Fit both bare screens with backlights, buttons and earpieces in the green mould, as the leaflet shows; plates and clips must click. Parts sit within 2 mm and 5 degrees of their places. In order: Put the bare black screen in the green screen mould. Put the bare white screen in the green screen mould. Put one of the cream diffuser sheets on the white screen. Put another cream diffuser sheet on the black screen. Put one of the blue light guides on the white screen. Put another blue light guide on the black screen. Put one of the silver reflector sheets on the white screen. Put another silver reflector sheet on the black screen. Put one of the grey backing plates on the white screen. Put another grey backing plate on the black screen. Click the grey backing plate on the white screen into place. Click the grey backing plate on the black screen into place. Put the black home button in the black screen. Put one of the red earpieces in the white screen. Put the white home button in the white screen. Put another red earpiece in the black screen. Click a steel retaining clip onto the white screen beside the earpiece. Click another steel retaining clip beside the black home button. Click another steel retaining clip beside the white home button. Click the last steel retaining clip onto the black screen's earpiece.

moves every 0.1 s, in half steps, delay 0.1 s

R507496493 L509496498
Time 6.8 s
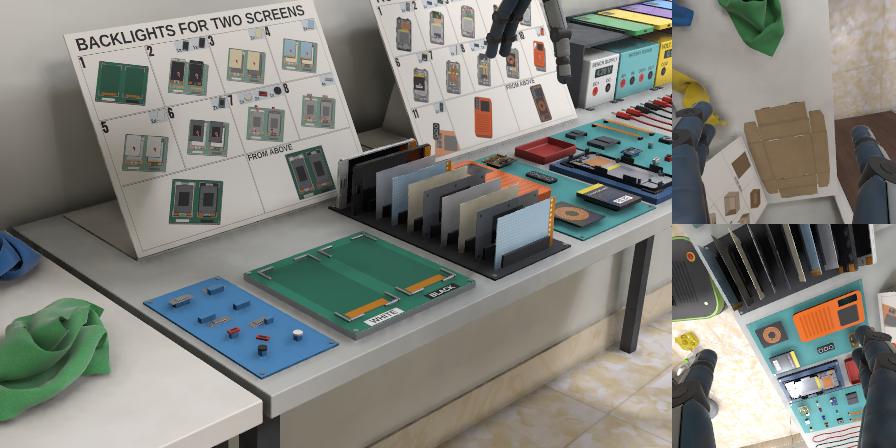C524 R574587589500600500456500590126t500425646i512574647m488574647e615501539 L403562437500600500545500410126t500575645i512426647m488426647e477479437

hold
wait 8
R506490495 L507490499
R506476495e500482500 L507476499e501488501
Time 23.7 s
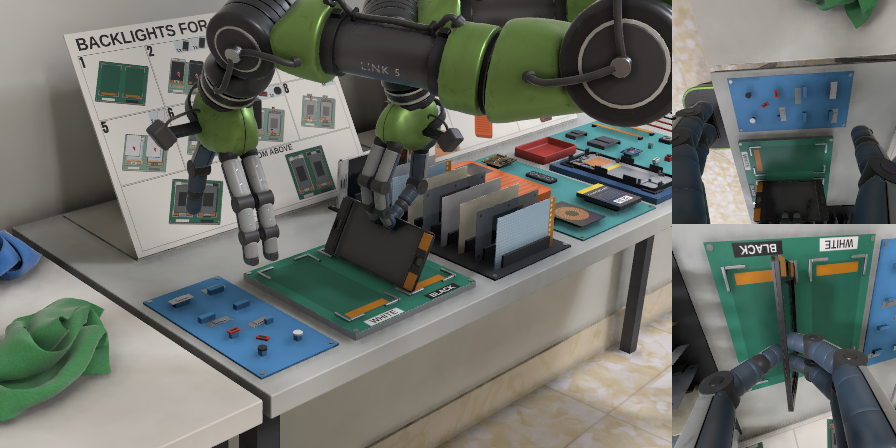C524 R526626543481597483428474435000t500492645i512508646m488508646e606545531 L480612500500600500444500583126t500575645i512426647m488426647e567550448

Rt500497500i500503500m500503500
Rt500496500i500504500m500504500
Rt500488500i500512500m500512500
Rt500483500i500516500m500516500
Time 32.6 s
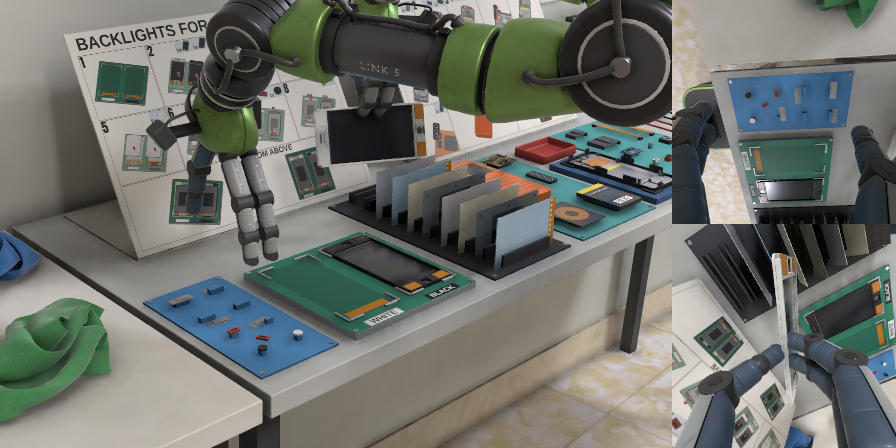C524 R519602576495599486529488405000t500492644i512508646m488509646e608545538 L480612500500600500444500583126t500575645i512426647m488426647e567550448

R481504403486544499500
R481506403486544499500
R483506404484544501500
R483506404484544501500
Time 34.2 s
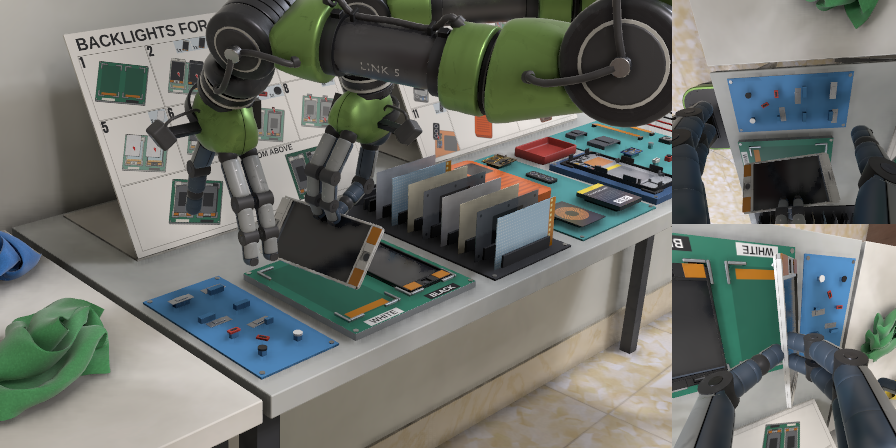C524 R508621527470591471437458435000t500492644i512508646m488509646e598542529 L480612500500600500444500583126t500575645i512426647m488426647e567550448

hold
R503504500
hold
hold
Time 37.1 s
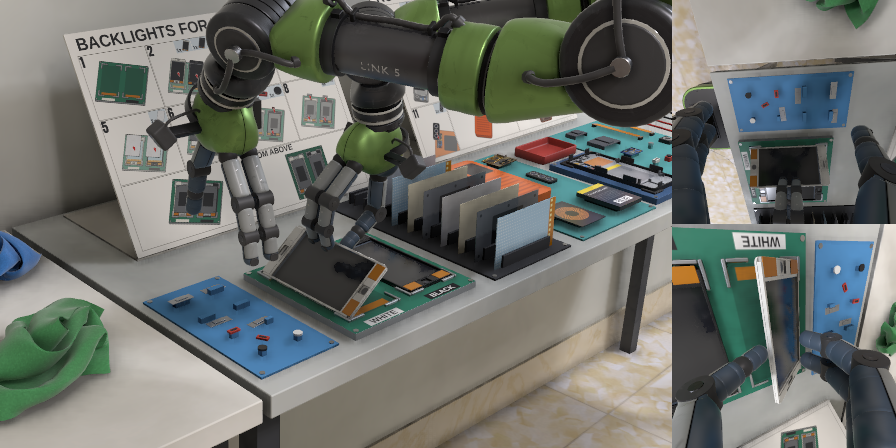C524 R510627528465590474435457437036t500473645i512526646m488526646e600543529 L480612500500600500444500583126t500575645i512426647m488426647e567550448

Rm500502500
hold
hold
R501500499
R503510497501502501500
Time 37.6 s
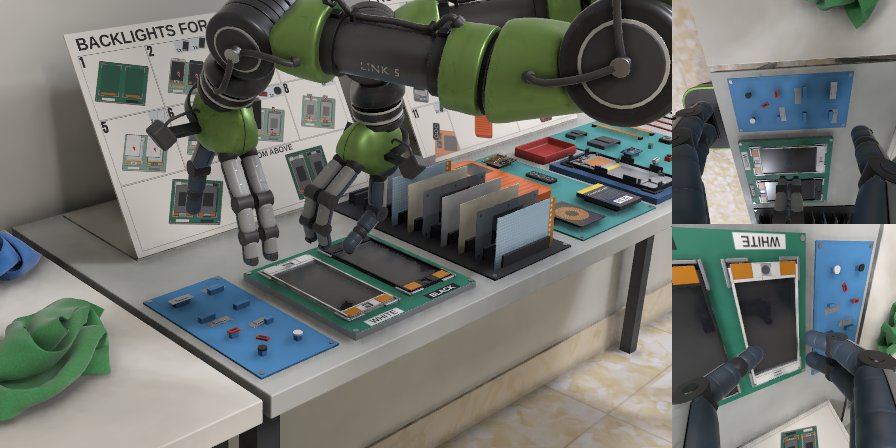C524 R510627528465590474435457437040t500471645i512528646m488528646e600543528 L480612500500600500444500583126t500575645i512426647m488426647e567550448

R507520496504504504500
R509524498
R511522500
R510518505
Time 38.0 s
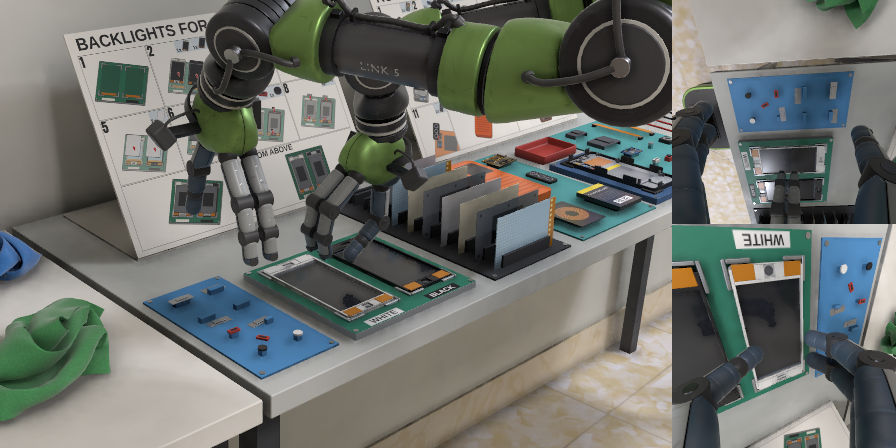C524 R510631528463590476435457437040t500471645i512528646m488528646e600543528 L480612500500600500444500583126t500575645i512426647m488426647e567550448

R508516506
R508520506
R508524506
R511520506
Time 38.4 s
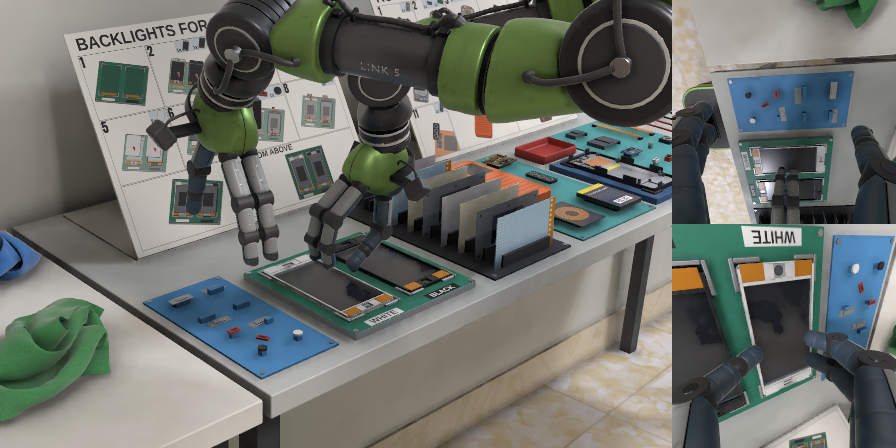C524 R511635529463590476435457437040t500471645i512528646m488528646e600543528 L480612500500600500444500583126t500575645i512426647m488426647e567550448

R510512507
R510504507
R511496509501498499500t500499501m500500501
R510474507504488499500
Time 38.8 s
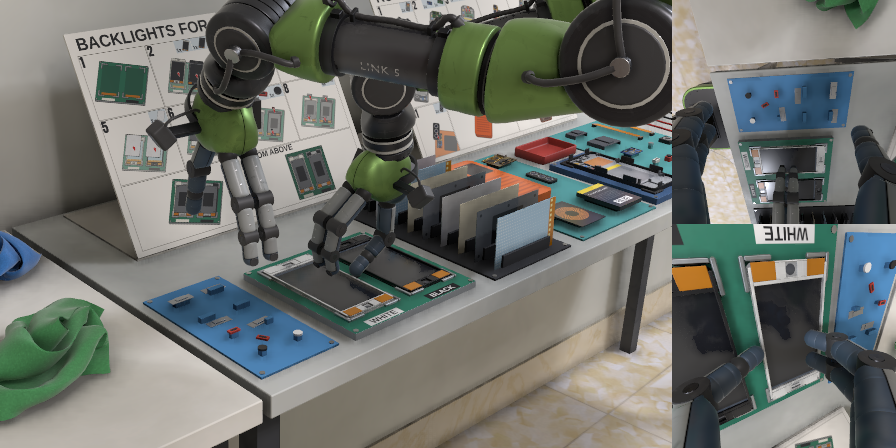C524 R513636530463590477435457437039t500472645i512528646m488528646e601543529 L480612500500600500444500583126t500575645i512426647m488426647e567550448

R508448506509476498500t500502501i500496500m500497500
R507428505511464498500t500512500i500488500m500488500
R510420505514458498500t500512500m500488500
R517426509514456498500t500511500i500489500m500488500
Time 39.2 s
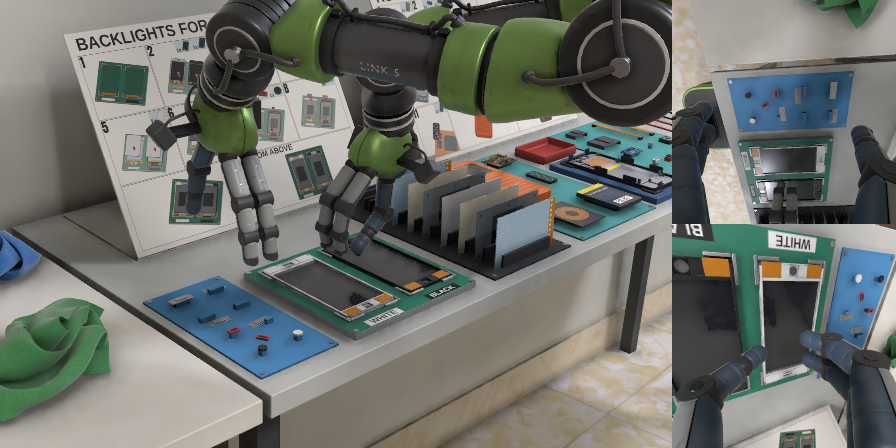C524 R514626531469592476447462424022t500480646i512519647m488520647e605545528 L480612500500600500444500583126t500575645i512426647m488426647e567550448

R522436515514454498500t500504499i500498499m500497499
R530450524513454496500t500503500i500498500m500497500
R537462528514454498500t500503499i500498499m500498499
R547476536514456498500t500507498i500495499m500495499
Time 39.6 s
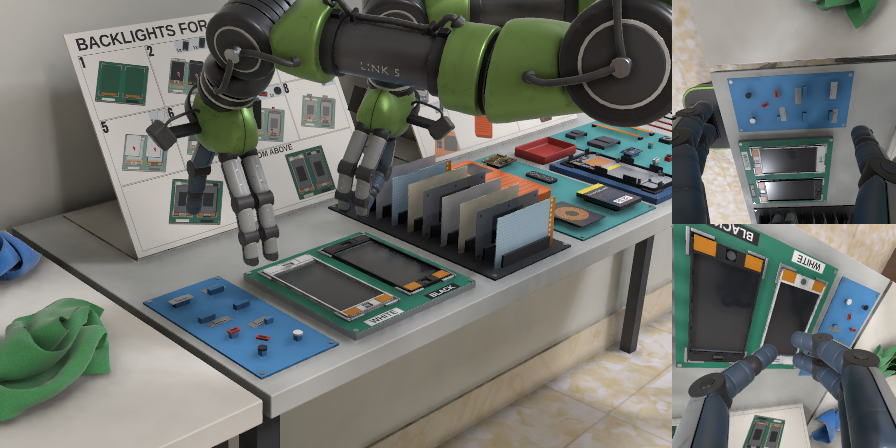C524 R518617534477594476469470410012t500486645i512515646m488514646e611547528 L480612500500600500444500583126t500575645i512426647m488426647e567550448

R554488538514456498500t500501500i500501500m500499500
R558498542514456498500t500503499i500498500m500497499
R562504544514456498500t500497501i500500501m500500501
R565508546514454498500t500501500i500499500m500499500
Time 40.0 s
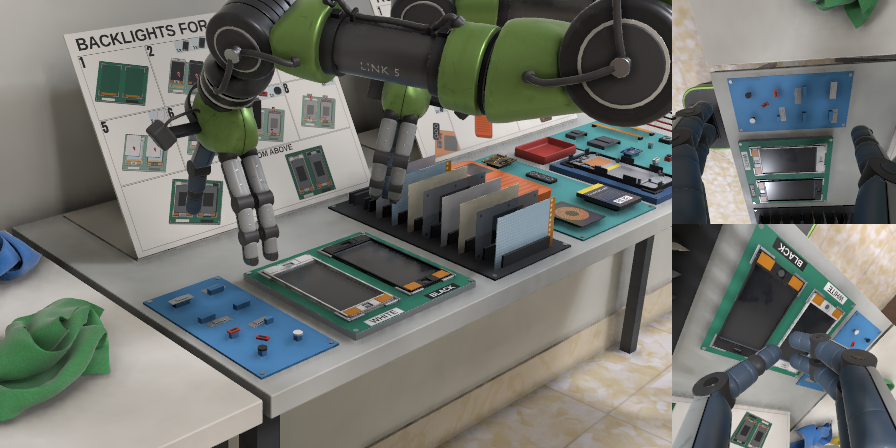C524 R527616541484597479493478403006t500489644i512513646m488512646e621549529 L480612500500600500444500583126t500575645i512426647m488426647e567550448

R565508546514454498500t500498501i500500501m500501501
R565508546516456496500
R565508546516456496500
R565508546514456498500
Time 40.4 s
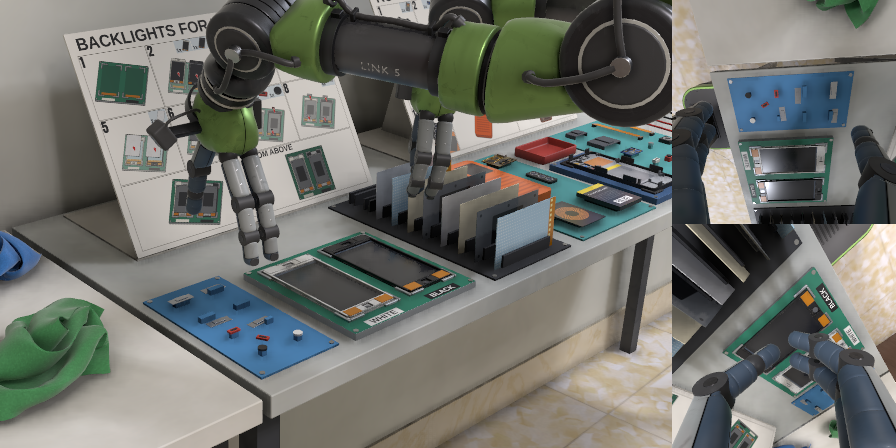C524 R538617549492598484519486403008t500487645i512513647m488512647e631551528 L480612500500600500444500583126t500575645i512426647m488426647e567550448

R566508545514456498500
R566508545514456498500t500499500
R566508545514456498500
R565510546514454498500
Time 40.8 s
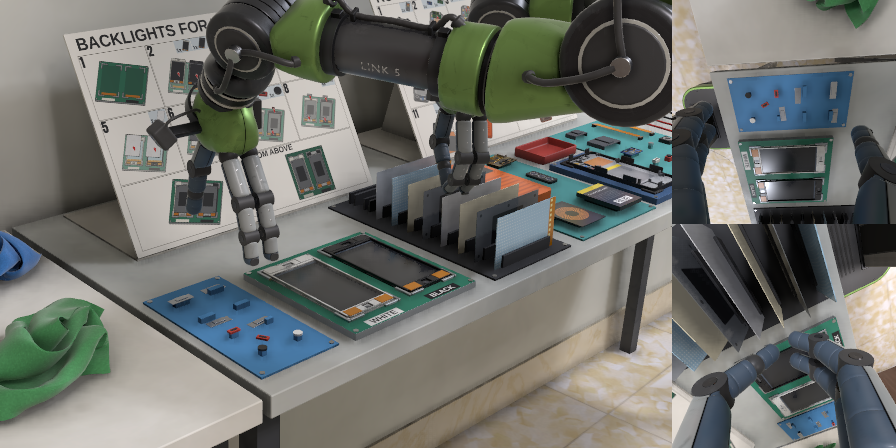C524 R549619558497599490544493410009t500486645i512513647m488512647e642551526 L480612500500600500444500583126t500575645i512426647m488426647e567550448

R563510545514456498500
R559508541514460498500
R551506535513466499500
R534504523510476499500
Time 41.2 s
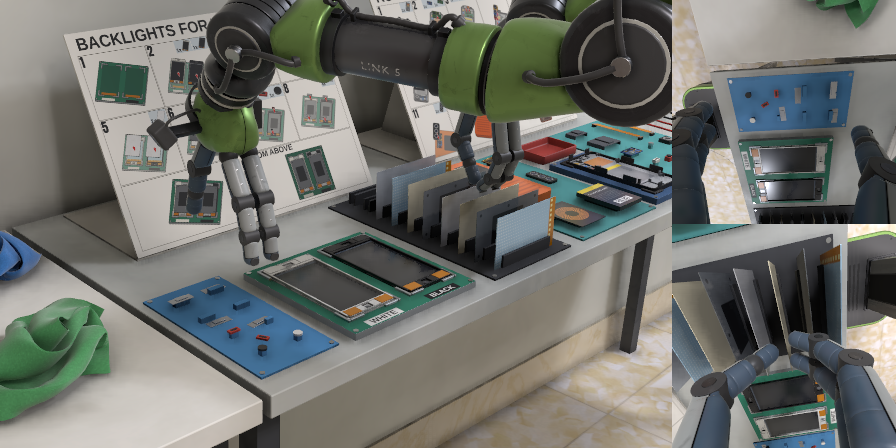C524 R559620565500600497564498423009t500486645i512513647m488512647e651550523 L480612500500600500444500583126t500575645i512426647m488426647e567550448

hold
hold
hold
hold
hold
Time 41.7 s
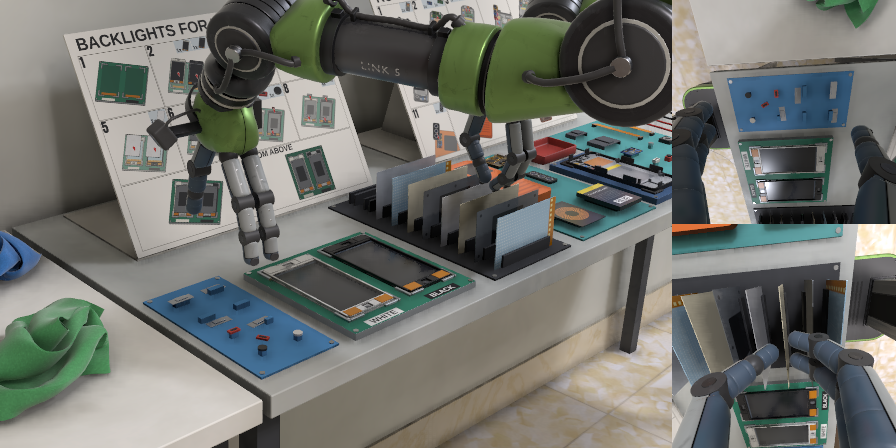C524 R561621567500600500568500427009t500486645i512513647m488512647e652550522 L480612500500600500444500583126t500575645i512426647m488426647e567550448

R499510496
R497520494
R497528494
R500526494
R502518496
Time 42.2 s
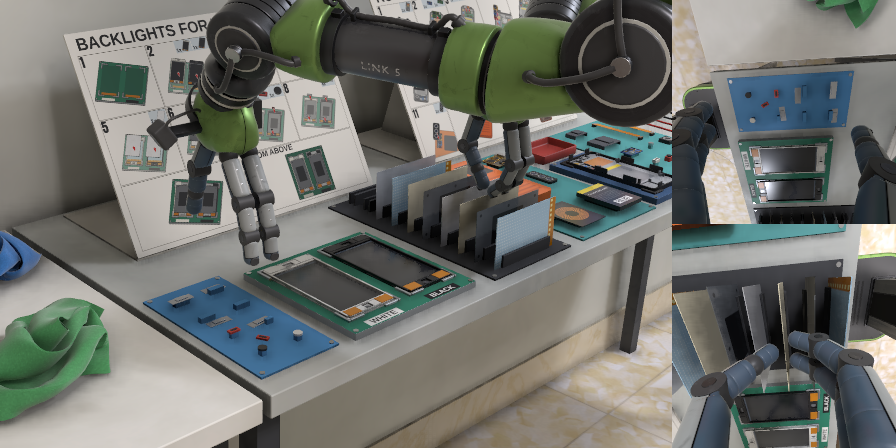C524 R561624566500600500568500427009t500486645i512513647m488512647e651550522 L480612500500600500444500583126t500575645i512426647m488426647e567550448

hold
hold
Rt500504500i500495500m500496500
Ri500494500m500495500
